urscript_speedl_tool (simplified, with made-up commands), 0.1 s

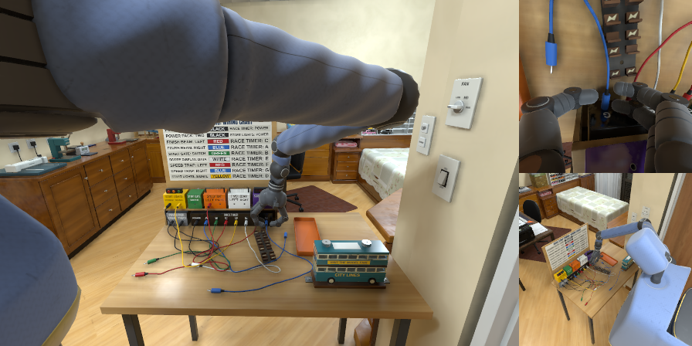R 19 533 905, -20 98 9, -98 -20 -2, 22, tips 0 -23 159, 15 21 160, -15 21 160. Base. Camera 556, -1 31 95, 100 2 0

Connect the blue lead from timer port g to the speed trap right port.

speedl(in_tool([0.020, 0.005, -0.042, 0.00, 0.00, 0.00]), a=5)
rq_move(220)
set_thumb([0.000, 0.000, 0.000])
set_index([0.000, 0.000, 0.000])
set_middle([0.000, 0.000, 0.000])
set_base([0.000, 0.000, 0.00])
